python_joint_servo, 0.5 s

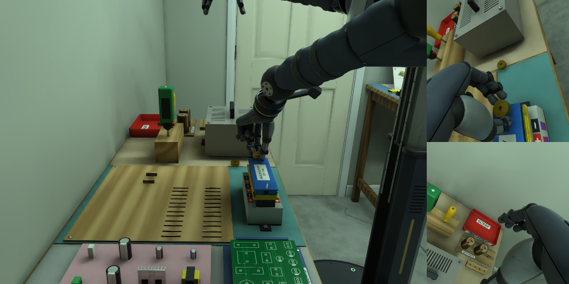R joints 100 47 -71 121 -106 98 -110, 484 -155 437, 0 0 -100, 100 0 0, 96, tips 15 -12 123, 21 106 124, 4 106 125, -13 107 122, -28 104 102. L joints 77 71 -113 121 81 -27 -23, 379 215 101, 0 0 -100, -38 93 1, 24, tips 15 -27 125, 24 -66 126, 6 -66 125, -10 -41 66, -21 -39 59. Torso joints 838. Base. Camera 443 1026 430, 6 -93 -35, -100 -6 1
right.servo_j([1.744, 0.821, -1.245, 2.118, -1.857, 1.707, -1.916])
right.gripper.move(0.096)
right.move_thumb(0.015, -0.012, 0.123)
right.move_index(0.021, 0.106, 0.124)
right.move_middle(0.004, 0.106, 0.125)
right.move_ring(-0.013, 0.107, 0.122)
right.move_little(-0.028, 0.104, 0.102)
left.servo_j([1.338, 1.247, -1.969, 2.108, 1.419, -0.478, -0.398])
left.gripper.move(0.024)
left.move_thumb(0.015, -0.027, 0.125)
left.move_index(0.024, -0.066, 0.126)
left.move_middle(0.006, -0.066, 0.125)
left.move_ring(-0.010, -0.041, 0.066)
left.move_little(-0.021, -0.039, 0.059)
torso.move(0.838)
base.move(0.000, 0.000, 0.000)

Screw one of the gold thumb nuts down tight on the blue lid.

right.servo_j([1.746, 0.819, -1.245, 2.117, -1.856, 1.709, -1.916])
left.servo_j([1.184, 1.286, -1.832, 2.188, 0.983, -0.496, 0.158])
left.gripper.move(0.005)
left.move_thumb(0.016, -0.034, 0.123)
left.move_index(0.024, -0.059, 0.126)
left.move_middle(0.006, -0.062, 0.124)
